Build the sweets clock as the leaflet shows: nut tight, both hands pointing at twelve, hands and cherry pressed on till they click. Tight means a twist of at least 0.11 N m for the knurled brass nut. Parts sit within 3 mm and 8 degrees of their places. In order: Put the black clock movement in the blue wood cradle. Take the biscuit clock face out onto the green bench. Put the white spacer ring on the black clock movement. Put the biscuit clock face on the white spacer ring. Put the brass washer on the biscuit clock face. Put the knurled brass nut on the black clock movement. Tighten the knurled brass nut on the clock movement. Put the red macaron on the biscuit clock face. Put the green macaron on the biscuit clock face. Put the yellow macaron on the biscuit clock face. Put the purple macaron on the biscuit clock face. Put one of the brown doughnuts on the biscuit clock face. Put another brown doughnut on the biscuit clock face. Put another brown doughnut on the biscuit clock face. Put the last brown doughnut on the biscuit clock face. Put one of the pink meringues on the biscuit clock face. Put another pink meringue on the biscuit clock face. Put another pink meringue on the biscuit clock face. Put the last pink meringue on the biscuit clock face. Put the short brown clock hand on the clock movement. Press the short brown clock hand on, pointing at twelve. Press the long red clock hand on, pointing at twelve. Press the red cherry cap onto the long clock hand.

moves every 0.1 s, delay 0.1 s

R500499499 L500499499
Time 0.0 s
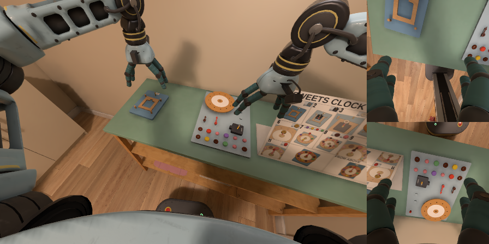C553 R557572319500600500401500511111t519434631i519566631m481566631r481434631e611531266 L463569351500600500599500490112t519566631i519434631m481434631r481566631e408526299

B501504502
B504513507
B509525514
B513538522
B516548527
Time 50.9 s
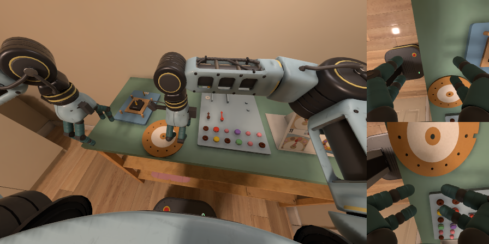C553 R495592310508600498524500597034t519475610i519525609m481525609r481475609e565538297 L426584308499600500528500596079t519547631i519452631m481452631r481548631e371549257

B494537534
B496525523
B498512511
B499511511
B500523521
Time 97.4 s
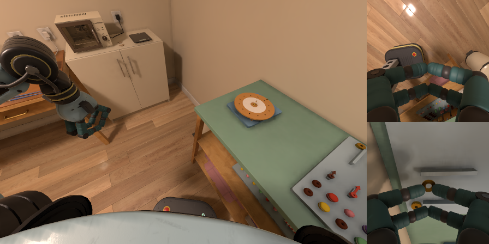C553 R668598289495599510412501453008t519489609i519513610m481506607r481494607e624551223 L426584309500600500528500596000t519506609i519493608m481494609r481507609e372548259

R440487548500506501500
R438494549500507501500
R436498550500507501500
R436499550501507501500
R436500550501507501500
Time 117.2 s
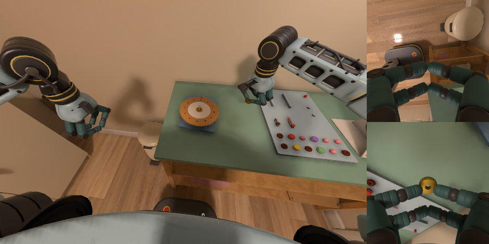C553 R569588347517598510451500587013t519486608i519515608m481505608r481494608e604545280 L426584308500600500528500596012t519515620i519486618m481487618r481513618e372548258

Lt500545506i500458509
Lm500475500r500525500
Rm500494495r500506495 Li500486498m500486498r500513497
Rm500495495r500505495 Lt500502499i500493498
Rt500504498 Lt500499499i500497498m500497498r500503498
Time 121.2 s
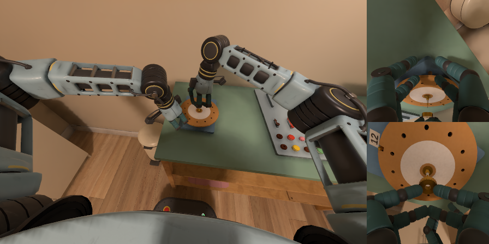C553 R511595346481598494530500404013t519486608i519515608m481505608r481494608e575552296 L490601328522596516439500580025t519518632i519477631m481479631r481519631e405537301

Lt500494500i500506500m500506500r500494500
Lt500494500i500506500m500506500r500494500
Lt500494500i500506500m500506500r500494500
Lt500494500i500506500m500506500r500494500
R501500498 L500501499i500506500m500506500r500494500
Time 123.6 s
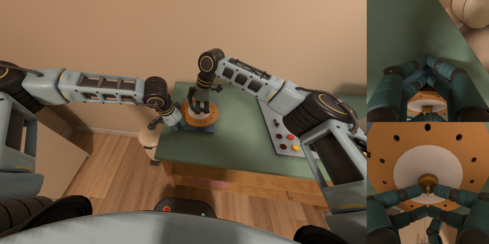C553 R510603346483598494530500405013t519486608i519515608m481506608r481494608e575556297 L491609329523596518439500579000t518504631i519492631m481493631r481505631e405541302

Rt500495500i500505500m500504500r500496500 Li500504498
Rt500489502i500510502m500515500r500485500
Ri500507501m500516500r500484500 Lt500498498m500504498
Rt500496500m500513500r500487500
Lr500496498
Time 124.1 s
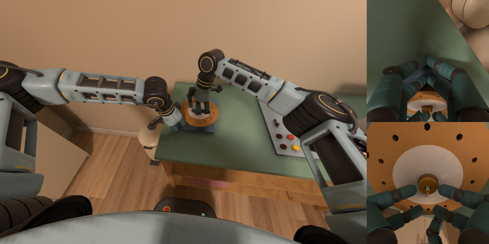C553 R510604346483598494530500405031t519475610i519523609m481520609r481480609e575557297 L491609329523596518439500579000t518505631i519492631m481493631r481505631e405541302

Rt500501500
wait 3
R500499500
hold
R500498499
R500498499
R500495499 Lm500504499
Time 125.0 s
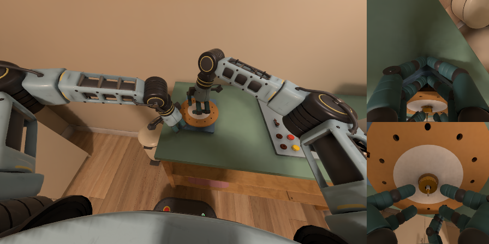C553 R510603346483598494530500405032t519476609i519524609m481524609r481476609e575556297 L491609329523596518439500579000t518505630i519492631m481493630r481505630e405541302

R501491499501499499500
R501487499502495495500
R502486498505489489500
R501487498506487486500
R501489497505488487500
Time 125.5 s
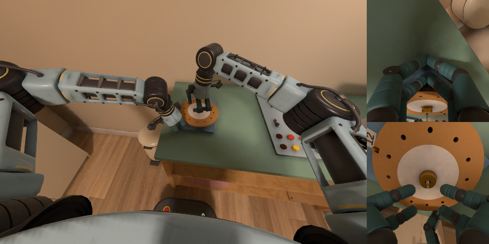C553 R511599346490599496537500407032t519476609i519524609m481524609r481476609e574554297 L491609329523596518439500579000t518505630i519492631m481493630r481505630e405541302

R500492498 Li500503499r500496499
R500495499502496496500
Lm500503499
Lt500498499i500503498
hold
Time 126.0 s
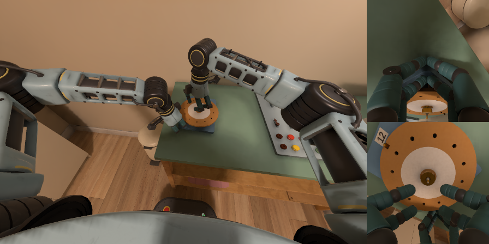C553 R511597346499600500545500411032t519476609i519524609m481524609r481476609e571550298 L491609329523596518439500579000t518505630i519492631m481493630r481505630e405541302

Lr500497499
R501501499
R501505499 Li500503499
R500509499500500499500
R500513499
R500514499
R500514499
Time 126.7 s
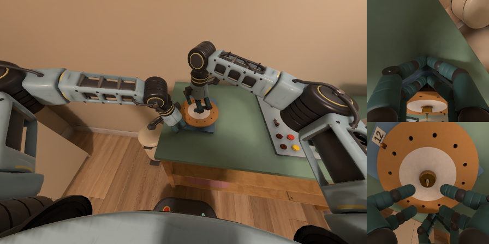C553 R511599345500600500545500411032t519476609i519524609m481524609r481476609e571552298 L491609329523596518439500579000t518505630i519491630m481492630r481505630e405541302

R500513499
R500511499
R501508499
R501505500
hold
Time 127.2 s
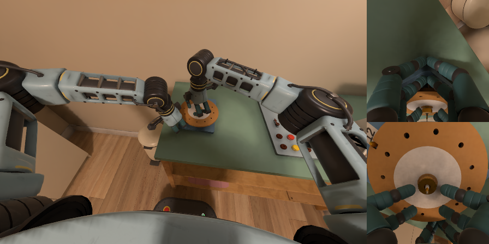C553 R511605345500600500545500411032t519476609i519524609m481524609r481476609e571554298 L491609329523596518439500579000t518505630i519491630m481493630r481505630e405541302

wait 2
Rt500502500i500499500m500499500r500501500
Rt500502499i500498499m500498499r500502499
Rt500504498i500494498m500495498r500506498
R500499499t500501499i500498499m500498499r500502499
Rt500500501i500500501m500500501r500500501
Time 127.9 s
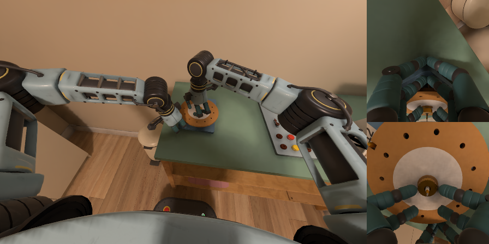C553 R511605345500600500545500411025t519479608i519520608m481521608r481479608e571554298 L491609329523596518439500579000t518505630i519491630m481492630r481505630e405541302

R500499499500496500500t500499501 Li500504499
R501499498500490500500i500501501e501496500
R502500497500484500500
R502500497500481500500
R502500497500484500500 Lm500502499
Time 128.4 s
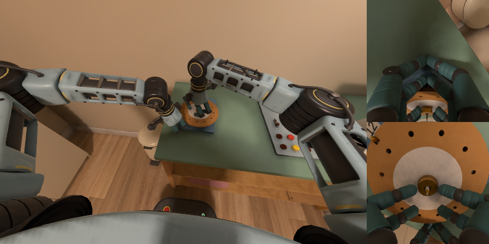C553 R511605345500600500558500418027t519478609i519522609m481522609r481478609e572554298 L491609329523596518439500579000t518505630i519492631m481493630r481505630e405541302

R501499498500490500500
Lr500498499
Lr500498499
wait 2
Rt500505500i500495500m500495500r500505500
hold
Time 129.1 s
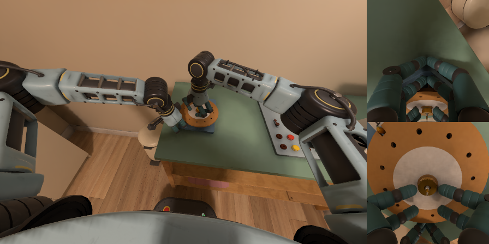C553 R512605344500600500565500424027t519478609i519522609m481522609r481478609e572553298 L491610329523596518439500579000t518505630i519492631m481492630r481506630e405541302

Rt500505500i500495500m500495500r500505500
Rt500499500i500495500m500495500r500505500
Rt500502498i500497498m500498498r500502498
Rt500503498i500496497m500498498r500502498
Rt500505498i500496497m500498498r500502498
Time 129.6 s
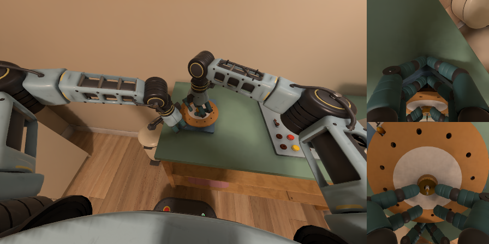C553 R512605344501600500565500424018t519482609i519516609m481515608r481485608e572553298 L491610329523596518439500579000t518505630i519492631m481492630r481506630e405541302

Rt500503499
Rt500503499i500497499m500498499r500502499
Ri500496498m500497499r500503499
Rt500503499i500495498
Rt500504498i500494497m500497499r500503499
Li500503498
R501502500t500505498i500492496m500497499r500503499
R500502500499503500500
R499502501499514500500t500507497i500491495m500497498r500503498 Li500503499
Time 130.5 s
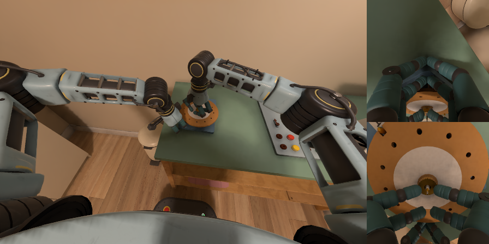C553 R512605344501600500565500424014t519484608i519515608m481510606r481490606e572553298 L491610329523596518439500579000t518505630i519492630m481492630r481506630e405541302

R498502504500529500500m500498499r500502499
R497502507500548501500t500506498i500492496m500499500r500501500
R498502509500563501500t500505498m500501501r500499501e490501503 Lm500503499
R500502511500572501500i500493496m500502501r500498501e490500503
R502502511500576500500t500504498i500494497m500503501r500497501e493499501
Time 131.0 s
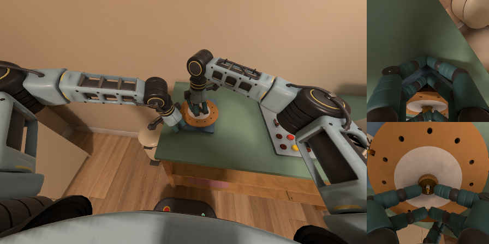C553 R511605347500600500515500401014t519485608i519515608m481508605r481492605e569554298 L491610329523596518439500579000t518505630i519492630m481492630r481506630e405541302

R504502511500577500500t500503499i500495498m500503502r500497502
R507502510500577500500
R509502508500577500500m500501501r500499501
R510502506500576500500
R511502504501576500500t500504498i500494497e507502498
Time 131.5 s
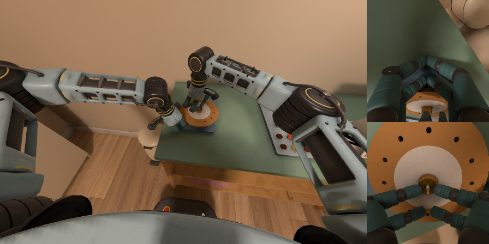C553 R512604351500600499427500432014t519485609i519515609m481511607r481489607e567554298 L491609329523596518439500579000t518505630i519492630m481492629r481506629e405541302

R512502501501577500500e508501499
R513502499501577500500e511502498
R512503496500577500500e512504497
R511503493500577500500e514504496
R510503491500577500500e513504497
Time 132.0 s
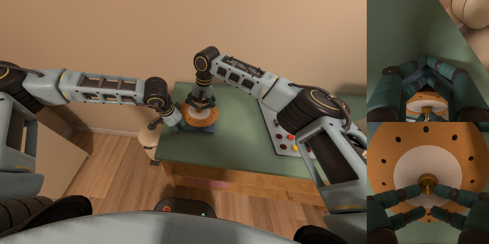C553 R517605352500600500410500543014t519485609i519515609m481511607r481489607e572555298 L491610329523596518439500579000t518505630i519492630m481492629r481506629e405541302

R508503489500577500500e514504496
R506503488500576500500 Li500504499
R503503487500576500500
R500503487500577500500
R498503487500577500500 Lr500497499
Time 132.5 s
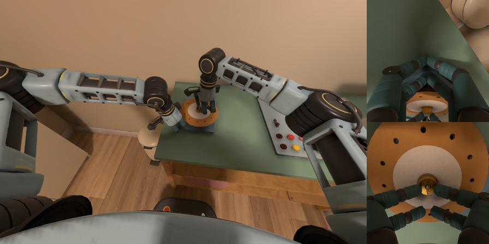C553 R520604348499600501496499600014t519485608i519515609m481511607r481489607e577556296 L491609329523596518439500579000t518505630i519492631m481492629r481506629e405541302

R495502488499577499500e501504499
R493502489499577499500e498503500
R491502491499576500500e496503501
R489503493500576500500e493504502
R489503496500574500500e492504502
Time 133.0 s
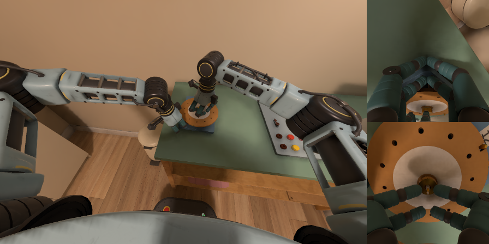C553 R518605344500600501581500559014t519485608i519515609m481511607r481489607e577558296 L491610329523596518439500579000t518505630i519492631m481492629r481506629e405541302

R490502498499565500500
R492502500499552500500
R495502500499533500500
hold
hold
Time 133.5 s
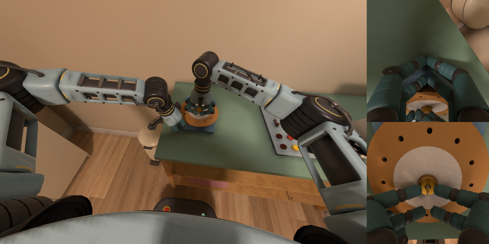C553 R514605343500600500598500479014t519485608i519515608m481511607r481489607e574559297 L491610329523596518439500579000t518505630i519492631m481492629r481506629e405541302

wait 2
Rt500504499m500499500r500501500
Rt500502500i500497499
Rt500499500i500501500m500501500r500499500
Rt500497500i500503500m500503500r500497500 Li500503498
Rt500495500i500505500m500505500r500495500
Rt500493501i500508501m500509501r500491501
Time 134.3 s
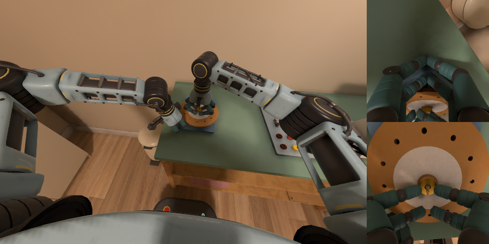C553 R514605343500600500597500474015t519484608i519516608m481512607r481488607e574559297 L491609329523596518439500579000t518505630i519492630m481492629r481506629e405541302

Rt500493501 Li500503499
Rt500497501i500502501m500506502r500494502
hold
Rt500501500m500502501r500498501
hold
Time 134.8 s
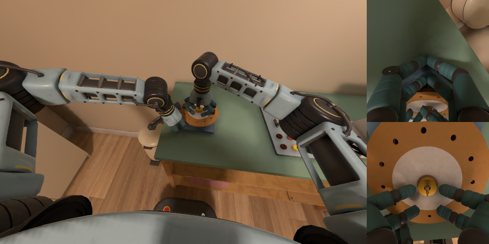C553 R514605343500600500597500474028t519477609i519522609m481521609r481479609e574559297 L491609329523596518439500579000t518505630i519492630m481492629r481506629e405541302

R501499499500492500500
R503499499500479500500r500499500
R507499499500461500500
R510500500500444500500
R511500502500432500500e508494498
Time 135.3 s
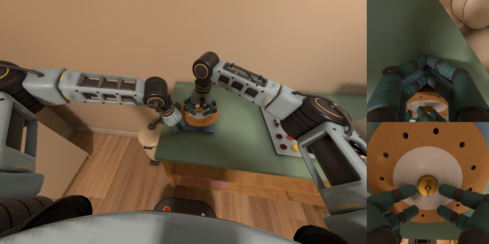C553 R516605343500600500600500510028t519478609i519522609m481522609r481478609e576559296 L491609329523596518439500579000t518505630i519492630m481492629r481506629e405541302

R511500504500426500500
R510500506500424500500
R509500508500424500500
R506499510500424500500
R504499511500424500500e495496502
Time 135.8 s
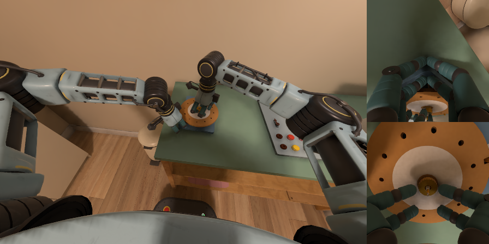C553 R520605346500600500540500592028t519478609i519522609m481522609r481478609e577557296 L491610329523596518439500579000t518505630i519492630m481492629r481506629e405541302

R501499511500424500500e492495503 Li500504499
R499500511500424500500e491495503
R496500511500424500500e489494503
R493500510500424500500
R491499508500424500500
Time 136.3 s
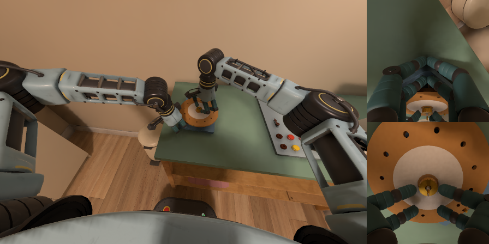C553 R519605350500600500446500584028t519478609i519522609m481522609r481478609e575556297 L491609329523596518439500579000t518505630i519492631m481493629r481506629e405541302

R490500506500423500500
R489500503500423500500
R488500501500424500500e488498502
R488500498500424500500e490496502
R488500496500424501500e493497501
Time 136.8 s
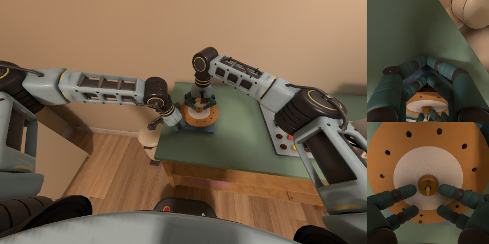C553 R514605352500600500402500481028t519478609i519522609m481522609r481478609e568554298 L491610329523596518439500579000t518505630i519492631m481492629r481506629e405541302

R490500493500424501500e496498501
R491499492500424500500e499499499
R493499490500424500500e501498499
R495500488500424500500
R498500487500424500500
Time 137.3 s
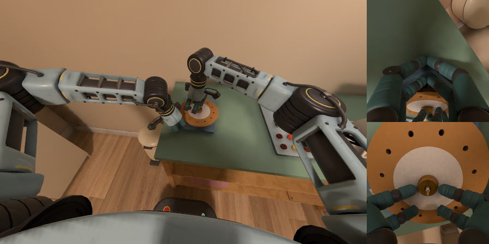C553 R511605349500600500472500404028t519478609i519522609m481522609r481478609e568553298 L491609329523596518439500579000t518505630i519492631m481492629r481506629e405541302

R501500487500424500500
R503499489500430500500
R504500491500441500500e509498498
R503500494500459500500 Li500503498
R502500496500477500500
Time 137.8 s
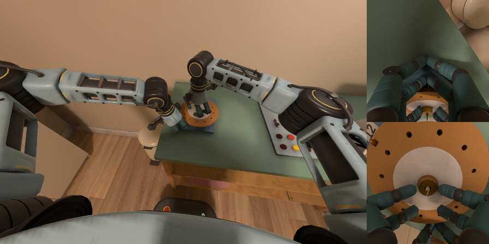C553 R512605345500600500559500419028t519478609i519522609m481522609r481478609e572553298 L491610329523596518439500579000t518505630i519492631m481492629r481506629e405541302

hold
Li500503499
hold
hold
Rt500505500i500495500m500495500r500505500
hold
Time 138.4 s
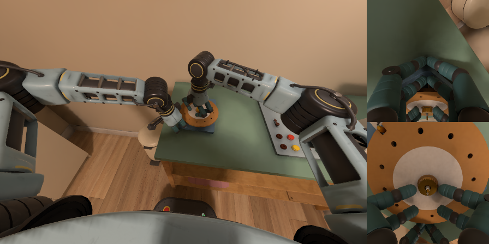C553 R512605344500600500566500425026t519479609i519521609m481521609r481479609e572553298 L491610329523596518439500579000t518505630i519492630m481492629r481506629e405541302

Rt500505500i500495500m500495500r500505500
Rt500505500i500495500m500496500r500505500
Rt500502499i500497498m500498499r500502499
Rt500502498i500496497m500498498r500502498
Rt500504498i500494496m500496498r500504498
hold
Rt500503499i500496498
R501501500i500495498m500498499
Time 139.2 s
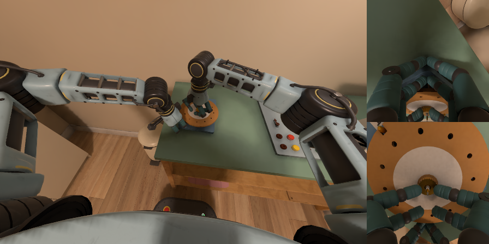C553 R512605345501600500566500425014t519485608i519515608m481511607r481488607e572553298 L491610329523596518439500579000t518505630i519492630m481492629r481506629e405541302

Rt500504498i500494497m500498499r500502499 Li500504499
Ri500493497m500497499r500502499
Rt500505498r500503499
Ri500492497m500498499r500502499
R500501500499503500500
R499502501499515500500i500493497m500500501
R498502504500530500500t500504498i500494497m500501501r500499501
R497502507500548500500i500495498m500502502r500498502
